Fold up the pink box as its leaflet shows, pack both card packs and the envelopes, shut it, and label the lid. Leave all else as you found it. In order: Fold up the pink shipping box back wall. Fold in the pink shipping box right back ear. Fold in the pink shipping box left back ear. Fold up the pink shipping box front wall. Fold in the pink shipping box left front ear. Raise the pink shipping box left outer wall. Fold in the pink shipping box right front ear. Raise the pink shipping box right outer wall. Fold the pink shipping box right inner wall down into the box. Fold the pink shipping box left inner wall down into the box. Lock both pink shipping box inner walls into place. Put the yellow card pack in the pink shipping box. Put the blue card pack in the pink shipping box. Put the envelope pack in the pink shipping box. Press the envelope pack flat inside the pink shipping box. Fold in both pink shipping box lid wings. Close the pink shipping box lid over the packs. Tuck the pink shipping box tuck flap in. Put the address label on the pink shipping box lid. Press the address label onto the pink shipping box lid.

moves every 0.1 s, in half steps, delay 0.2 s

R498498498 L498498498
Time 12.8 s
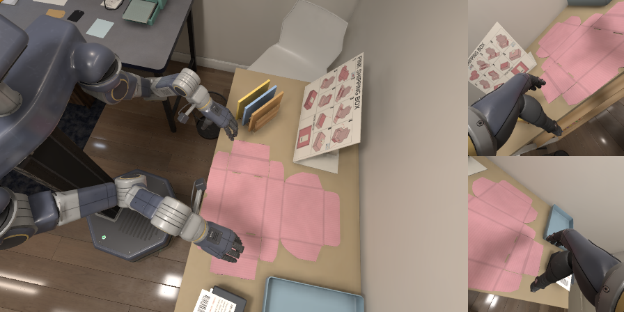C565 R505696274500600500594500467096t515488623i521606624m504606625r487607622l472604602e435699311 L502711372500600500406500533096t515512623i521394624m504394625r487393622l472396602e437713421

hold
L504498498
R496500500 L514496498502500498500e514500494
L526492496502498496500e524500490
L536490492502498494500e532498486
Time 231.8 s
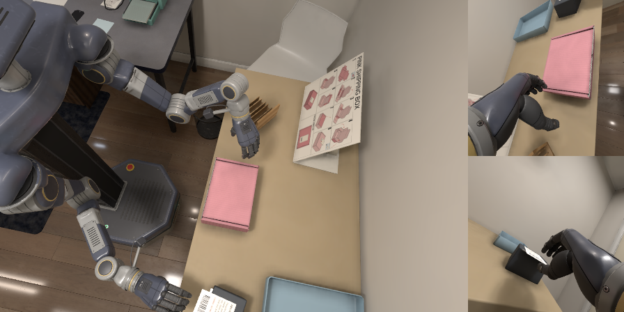C565 R479724236579552467548415480023t515528624i521566625m504566625r487566622l472568609e382731318 L522707357496599514453486587078t515500624i521406625m504406625r487406621l473405607e465707394

hold
R500498502
hold
hold
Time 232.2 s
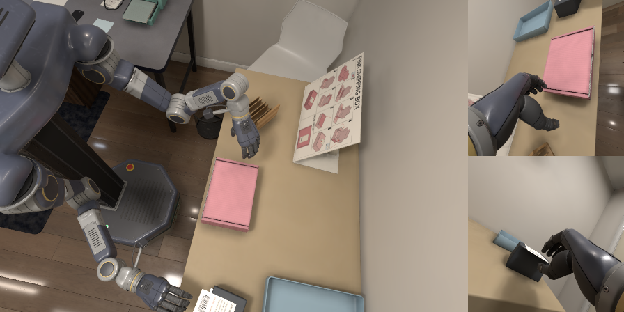C565 R479724236579552467548414480023t515528624i521566625m504566625r487566622l472568609e382731317 L522707357496599514453486587078t515500624i521406625m504406625r487406621l473405607e465707394

L498498500
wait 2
R514506492
R530512484
R536510484500498500500
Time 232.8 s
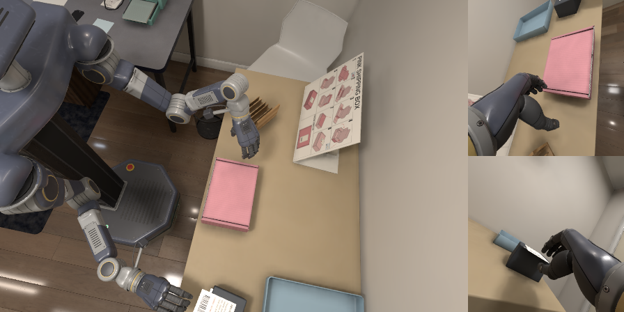C565 R480724235579552467548414480023t515528624i521566625m504566625r487566622l472568609e382731316 L522707357496599514453486587078t515500624i521406625m504406625r487406621l473405607e465707394

R532504486
R526502488 L498498500
R522500492
R512498496
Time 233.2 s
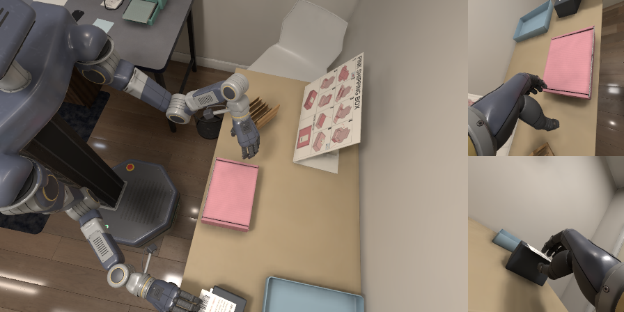C565 R488726231579552468548415480023t515528624i521566625m504566625r487566622l472568609e383733307 L522707357496599514453486587078t515500624i521406625m504406625r487406621l473405607e465707394

R502498500
hold
hold
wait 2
R498498500
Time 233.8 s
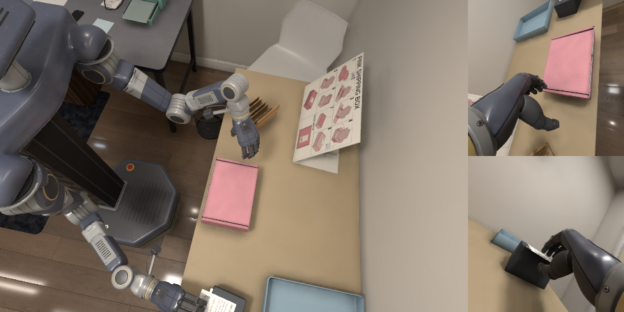C565 R490726231579552468548414480023t515528624i521566625m504566625r487566622l472568609e383733305 L522707357496599514453486587078t515500624i521406625m504406625r487406621l473405607e465707394

R498496498
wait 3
Rt500506500i500495500m500495500r500495500l500495500
hold
Rt500506500i500495500m500495500r500495500l501494500
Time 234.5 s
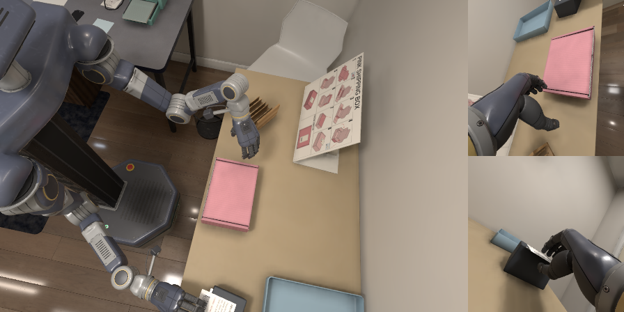C565 R490726231579552468548414480021t515529625i521565625m504565625r487565622l472567609e383733304 L522707357496599514453486587078t515500624i521406625m504406625r487406621l473405607e465707394

Rt500505500i500495500m500495500r500495500l501494500
Rt500504500i500495500m500495500r500495500l500495500
Rt500505500i500495500m500495500r500495500l500495500
Rt500505500i500495500m500495500r500495500l500495500
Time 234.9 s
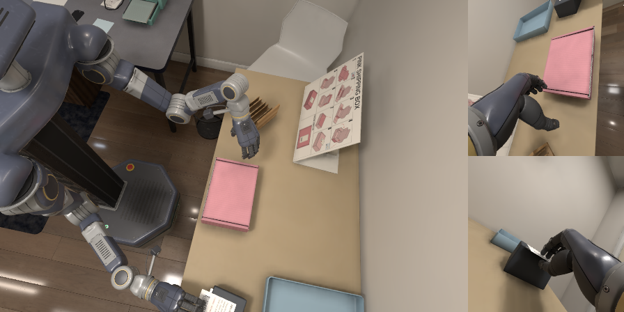C565 R490726231579552468548414480007t515537625i521558625m504558625r487558622l473559609e383733304 L522707357496599514453486587078t515500624i521406625m504406625r487406621l473405607e465707394

Rt500505500i500494500m500500499r500495500l500495500
Rt500503499i500498499m500498499r500495500l500496500
Rt501507497i500497498m500497498
Rt501512495i499494497m500496499r500497499
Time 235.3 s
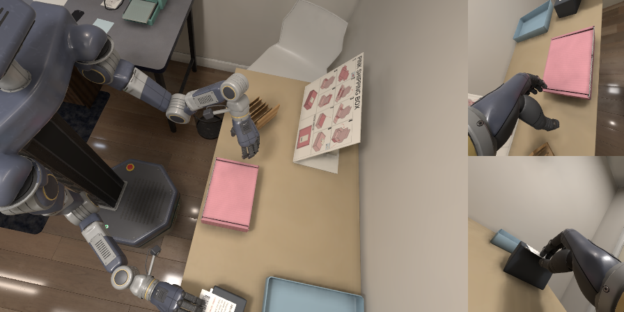C565 R489725231579552468548414480002t515538625i521555626m504556625r487553622l472553609e383733305 L522707357496599514453486587078t515500624i521406625m504406625r487406621l473405607e465707394

Rr501496498
R498502500500500500500l500499500
Ri500494498
hold
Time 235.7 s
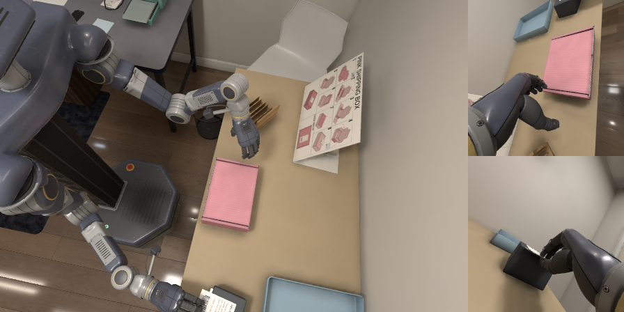C565 R490725231579551467548414481000t515541624i521555625m504555625r487553622l472552609e383733304 L522707357496599514453486587078t515500624i521406625m504406625r487406621l473405607e465707394

hold
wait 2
R498486500 Lt500508500i500492500m500492500r500492500l500494497
R498468502 Lt500513499i500490500m500487500r500487500l499490495
R496452502
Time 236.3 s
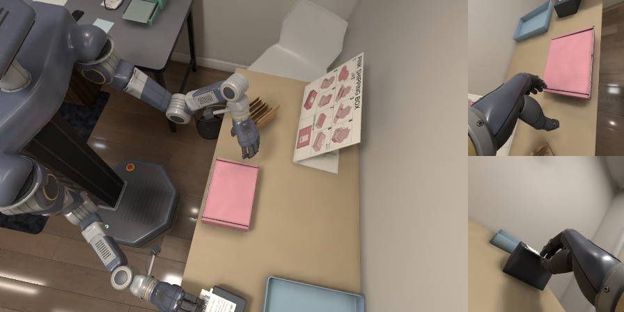C565 R490724231579551467548414481000t515541624i521554625m504555625r487553622l472551609e383733304 L522707357496599514453486587083t515502625i521404625m504404626r487404622l473404606e465707394

R492442504i499494498m501496499r500499500 Li500496499
R488432506t501507498m501496498
R488422506
R488412508
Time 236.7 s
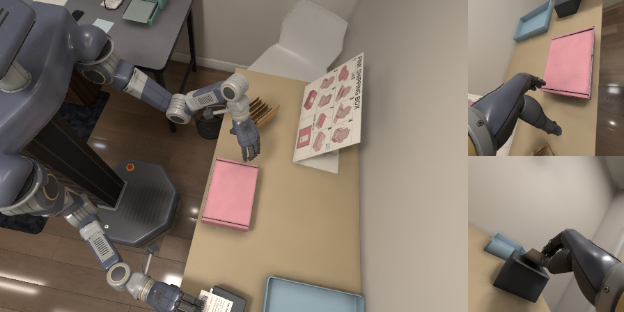C565 R488712231579552468548414481000t515543623i521554625m504554625r488550621l472551609e383733302 L522707357496599514453486587096t515512623i521396625m504394625r487393622l472395602e465707394

R490412516
R501430542500498498500 L498500500
R517452570500496498500 L496498498
R529476588500494500500
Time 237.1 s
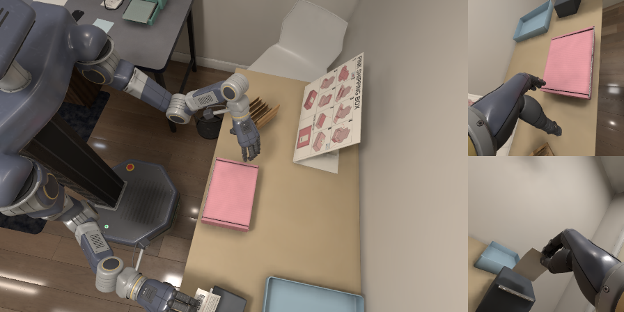C565 R487695236580551468548414481000t515543623i521554625m504554625r488550621l472551609e384733297 L522707357496599514453486587096t515512623i521396625m504394625r487393622l472395602e465707394

R533492594500494500500
R535498594500494500500
R535498594500494500500
R533498592500494500500
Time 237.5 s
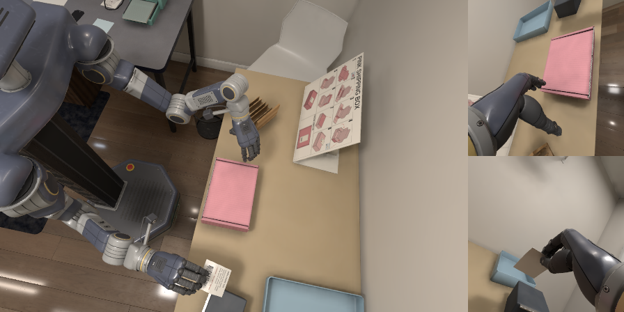C565 R495692256581552472549414483000t515543623i521554625m504554625r488550621l472551609e383733299 L521707356496599514453486587096t515512623i521396625m504394625r487393622l472395602e465707394

R533500592500492502500
R535502592500492502500
R535506592502494500500i500493498
R535510592502496500500e528496464
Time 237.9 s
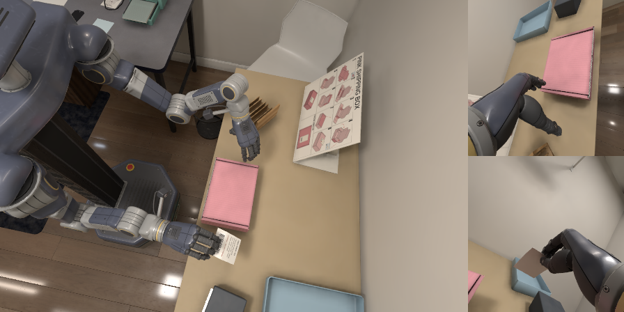C565 R503692276582552476550415486000t515543623i521554625m504554625r488550621l472551609e384733295 L521707356496599514453486587096t515512623i521396625m504394625r487393622l472395602e465707394

R533516590500496500500e533494462
R533520588500494500500
R533522590500494500500 L498500500
R533520590500494500500
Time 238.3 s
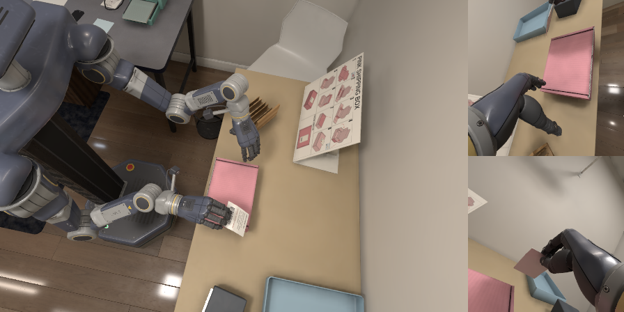C565 R511695297582553479551415487000t515542624i521554626m505554625r488550621l472551609e391732288 L521707356496599514453486587096t515512623i521396625m504394625r487393622l472395602e465707394

R531518584500494500500
R519510552
hold
hold
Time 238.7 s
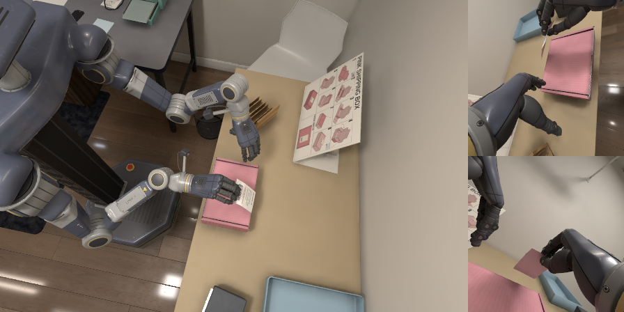C565 R517699313583553482552415489000t515542624i521554626m505554625r488550621l472551609e403730285 L522707356496599514453486587096t515512623i521396625m504394625r487393622l472395602e465707394

hold
R498500500
hold
hold
hold
